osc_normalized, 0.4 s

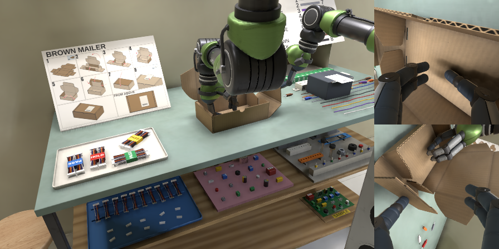R 483 -78 128, 44 70 -57, 30 48 82, 95, tips 0 -56 145, 12 55 147, -12 55 147. L 481 79 30, 10 -55 -83, -14 82 -56, 26, tips 0 22 145, 12 -21 146, -12 -21 147. Base. Camera -289 479 443, 84 -27 -47, -34 -94 -8

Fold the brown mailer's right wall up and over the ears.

[-0.019, -0.183, -0.295, 0.091, -0.047, 0.194, -0.48, 0.000, 0.000, 0.000, 0.000, 0.000, 0.000, 0.000, 0.000, 0.000, -0.001, 0.002, 0.000, 0.000, 0.000, 0.000, 0.27, 0.000, 0.000, 0.000, 0.000, 0.000, 0.000, 0.000, 0.000, 0.000, 0.000, 0.000, 0.000]
